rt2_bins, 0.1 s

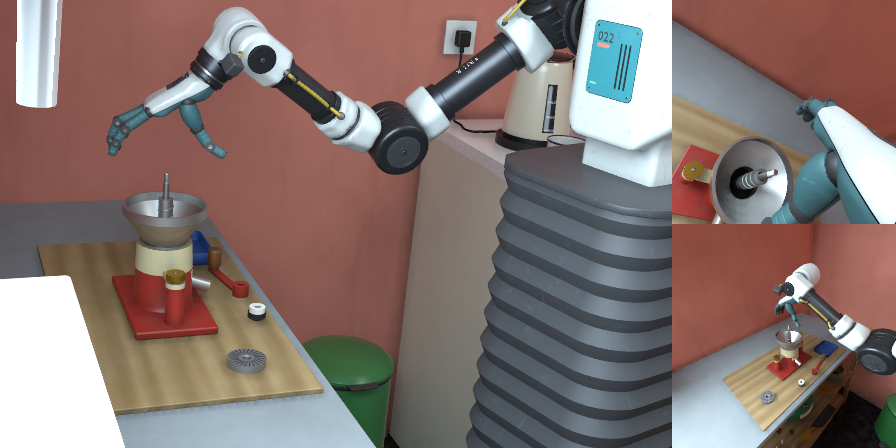R 586 -406 264, 0 0 -100, 91 -42 0, 96, tips 16 -36 107, 21 129 108, 4 129 109, -13 124 109, -31 114 95. Base. Camera 1273 969 714, -56 -76 -33, -82 57 8

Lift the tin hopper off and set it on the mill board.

0 128 128 128 128 128 128 0 128 128 128 128 128 128 128 128 128 128 130 126 128 130 126 128 128 128
